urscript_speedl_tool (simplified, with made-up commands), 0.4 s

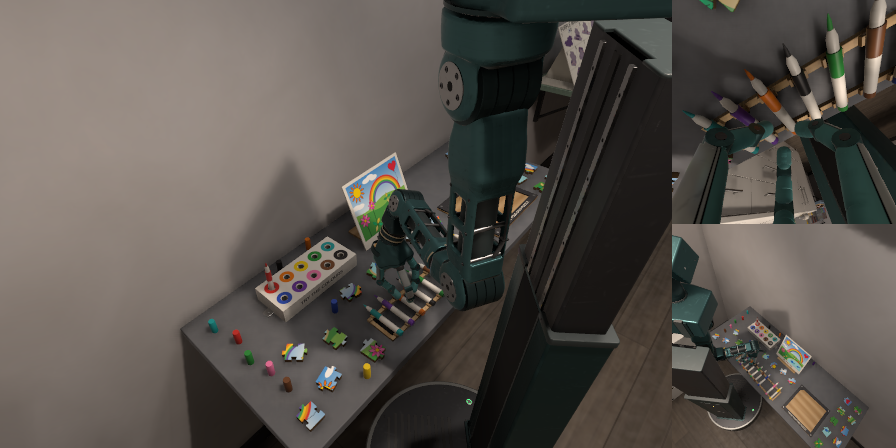R 123 816 699, 29 91 -31, 90 -36 -24, 30, tips 0 -24 153, 20 12 152, -20 12 153. Base. Camera 873, -4 64 77, 100 7 0

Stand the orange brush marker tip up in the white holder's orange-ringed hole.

speedl(in_tool([0.005, -0.009, 0.023, 0.00, 0.00, 0.00]), a=5)
rq_move(202)
set_thumb([0.000, 0.000, 0.000])
set_index([0.000, 0.000, 0.000])
set_middle([0.000, 0.000, 0.000])
set_base([0.000, 0.000, 0.000])
